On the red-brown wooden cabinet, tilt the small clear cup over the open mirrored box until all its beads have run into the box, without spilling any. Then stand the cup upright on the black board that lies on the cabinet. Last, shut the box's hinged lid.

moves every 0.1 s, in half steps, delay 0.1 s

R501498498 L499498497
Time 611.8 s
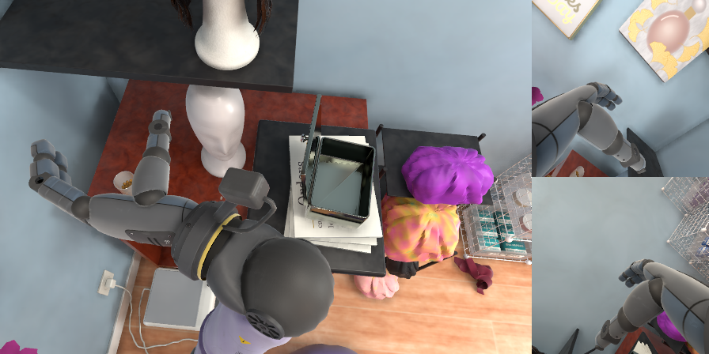C564 R623600291436497577576509564083t517489604i526592607m507592607e656651192 L469566292463506593593496537083t517511604i526408607m507408607e489634240

R501496498 L501496498
Re501508512 Le501502512
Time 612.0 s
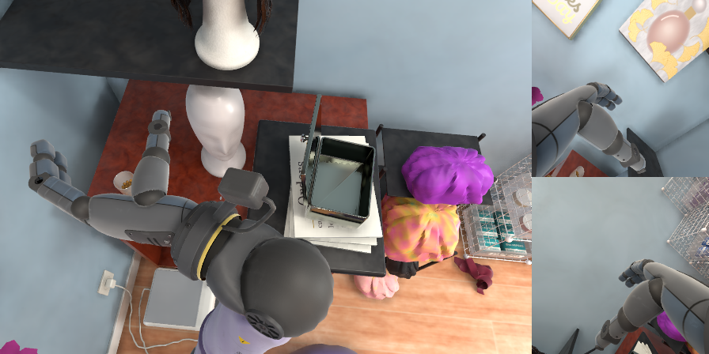C564 R624600291436497577576509564083t517489604i526592607m507592607e656651192 L469566292463506593593495537083t517511604i526408607m507408607e489634240

R500496496e501516521 L502496496e501504521
Re503524529 Le501506528
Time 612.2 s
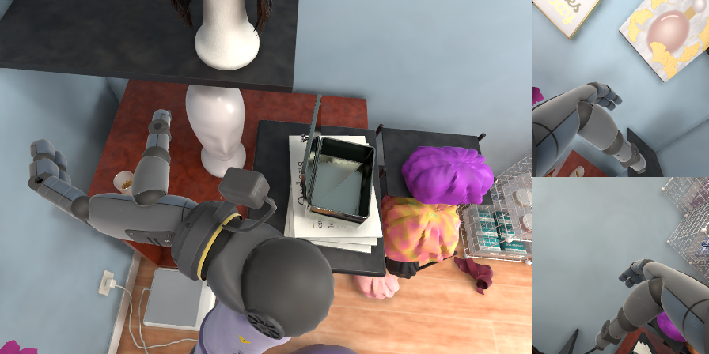C564 R624600291436497577576509564083t517489604i526592607m507592607e656652192 L469566292463506593593496537083t517511604i526408607m507408607e489634241

Re502526535 Le503506533
Re503528538 L499496497e502506535
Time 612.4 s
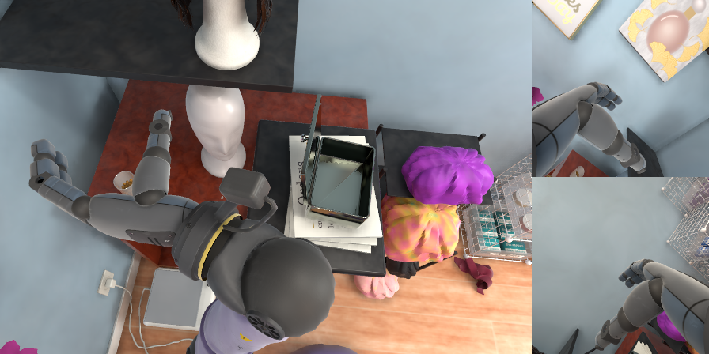C564 R624600291436497577576509564083t517489604i526592607m507592607e656654195 L469566292463506593593496537083t517511604i526408607m507408607e489634244

Re502526539 Le500506534
Re501524537 L500498496e501506532
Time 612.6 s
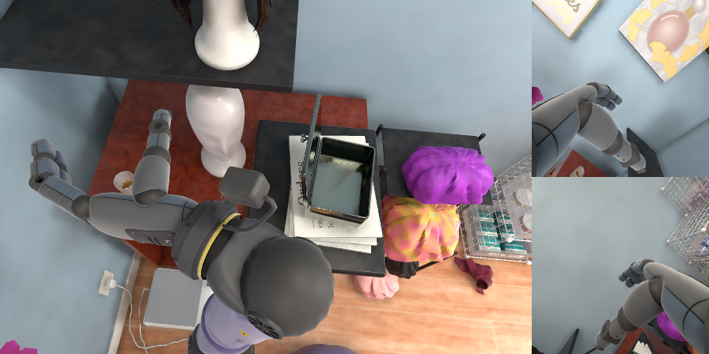C564 R624600291436497577576509564083t517489604i526592607m507592607e656657199 L469566292463506593593496537083t517511604i526408607m507408607e489635248

R499498497e501522532 Le502506526
Re501516525 L500498496e501504519
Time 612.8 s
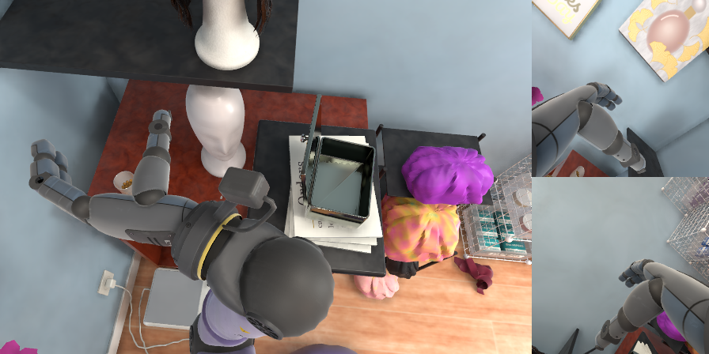C564 R624600291436497577576509564083t517489604i526592607m507592607e657660203 L469566292463506593593496537083t517511604i526408607m507408607e489636252

R501500498 L499498497e501502512
Le501502503
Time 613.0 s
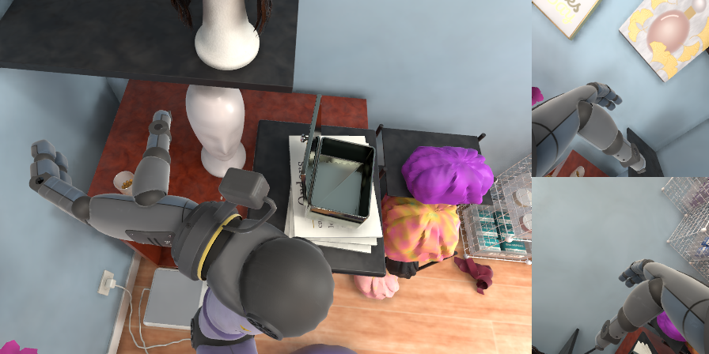C564 R623600291436497577576508564083t517489604i526592607m507592607e657662206 L469566292463506593593496537083t517511604i526408607m507408607e489636254

hold
R500498496
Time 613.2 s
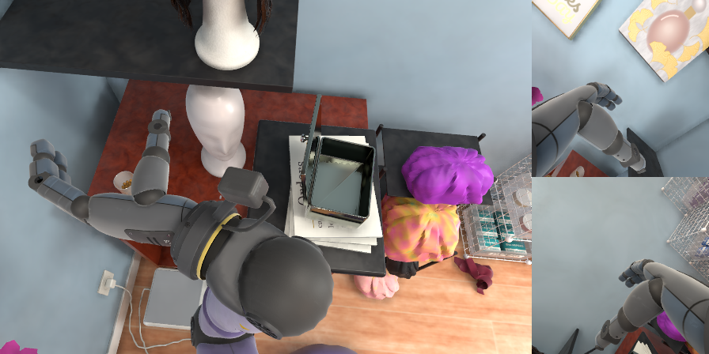C564 R624600291436497577576508564083t517489604i526592607m507592607e657662207 L469566292463506593593496537083t517511604i526408607m507408607e489636255

hold
hold
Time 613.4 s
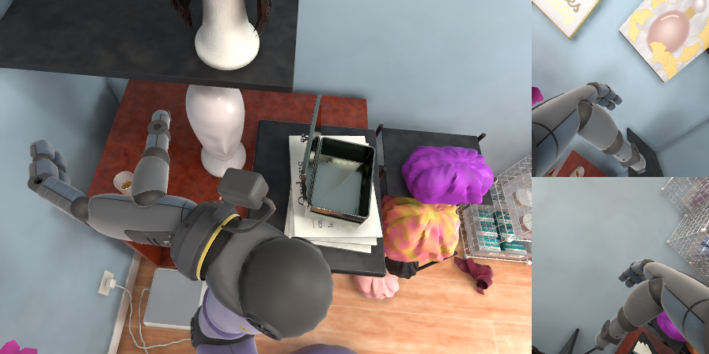C564 R624600290436497577576508564083t517489604i526592607m507592607e657662206 L469566292463506593593496537083t517511604i526408607m507408607e489636254

R500502500e484508501 L501502498e517508502
R500514500e445530498 L501514498e563528508
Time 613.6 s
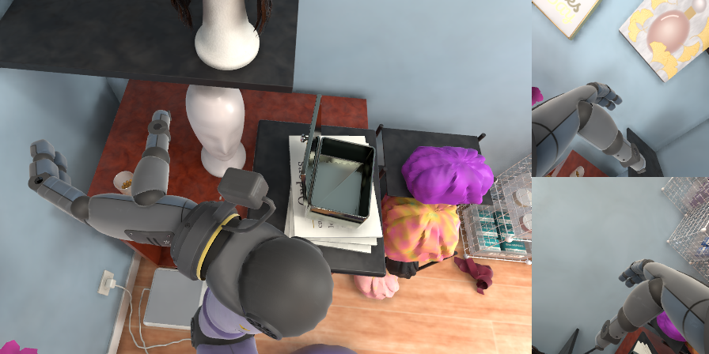C564 R623600291436497577576508564083t517489604i526592607m507592607e657662206 L469566292463506593593496537083t517511604i526408607m507408607e489636254

R500530500e411552497 L502530501e601548514
R503546504e361560493 L502544501e612554511
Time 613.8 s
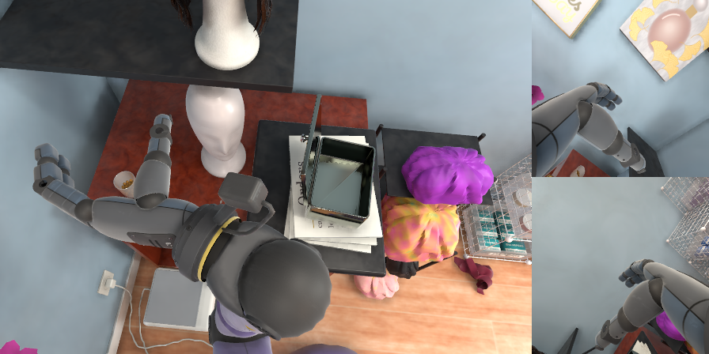C564 R623603291436497577576509564083t517489604i526592607m507592607e651665206 L469569292464506593593496537083t517511604i526408607m507408607e495639255

R503560508497500501500e384554489 L501552498e606552503
R501564507496500500500e451546490 L497550496e597544501
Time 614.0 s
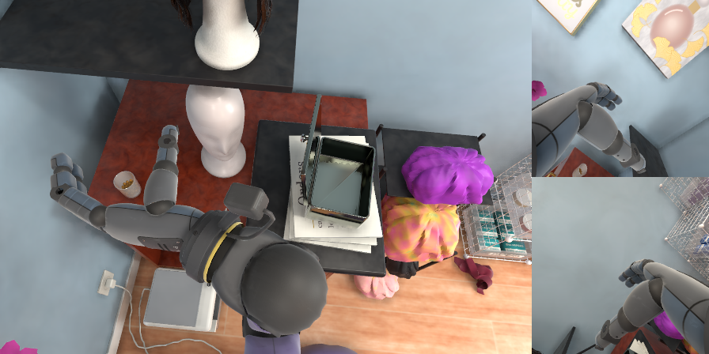C564 R624609292436497576576509564083t517489604i526592607m507592607e637672205 L469574293464506593593496536083t517511604i526408607m507408607e508645256

R502556505e492544498 L500540496500498500500e580532506
R503546506497502501500e501542507 L503532495e576520510
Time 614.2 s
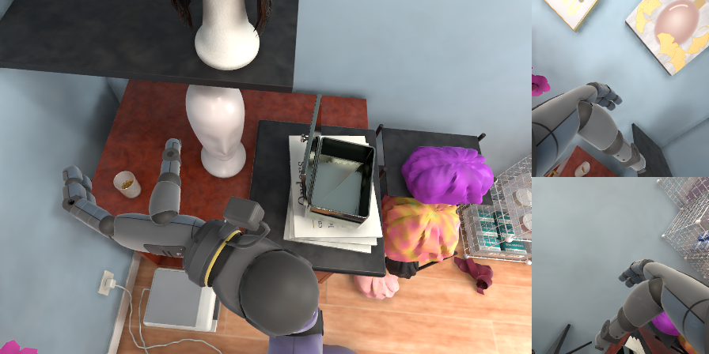C564 R624616293435499576576510564083t517489604i526592607m507592607e631677203 L469580293464506593593496537083t517511604i526408607m507408607e518650256

R502532505e501538521 L500524496e576506515
R500512500 L498508495e563492508
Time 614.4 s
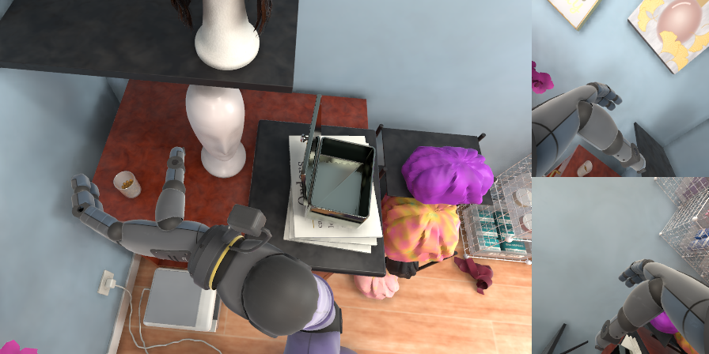C564 R624621294436499577576511564083t517489604i526592607m507592607e631682204 L469583292463506593593496537083t517511604i526408607m507408607e527653258

R499500497 Le534490500
hold
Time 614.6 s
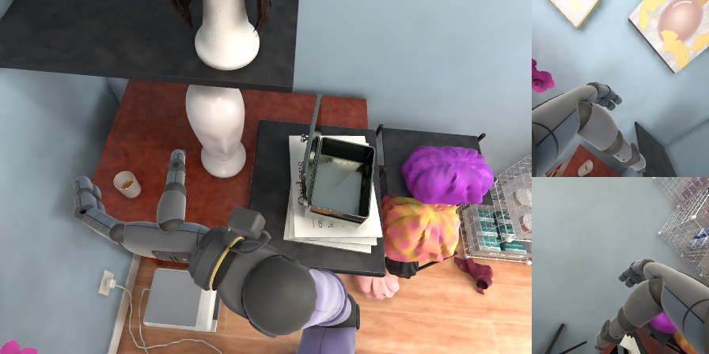C564 R624622294436499577576511564083t517489604i526592607m507592607e631685206 L469584293463506593593496537083t517511604i526408607m507408607e534651259

L500500496
hold
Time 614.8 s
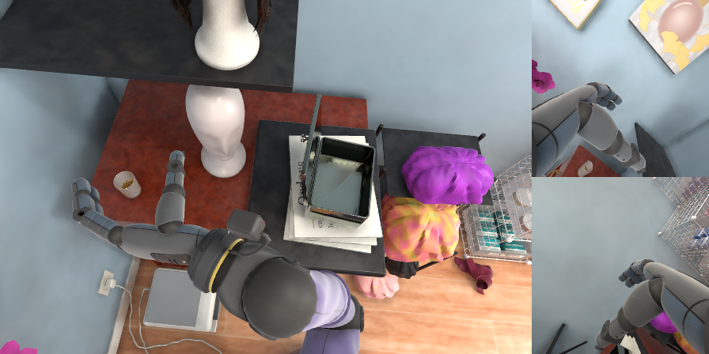C564 R624622294436499577576511564083t517489604i526592607m507592607e631685205 L469583292463506593593496537083t517511604i526408607m507408607e535651259

L496502507
L475516530496504500500e445522505
